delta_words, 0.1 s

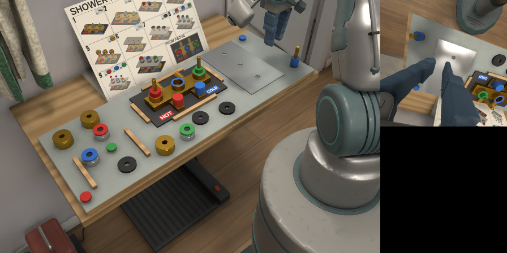R 221 633 944, -1 100 -1, -77 -1 -64, 19. Camera 773, -3 73 68, 100 4 0

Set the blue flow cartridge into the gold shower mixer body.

R right 55 down 4 away 13 tipaway 0
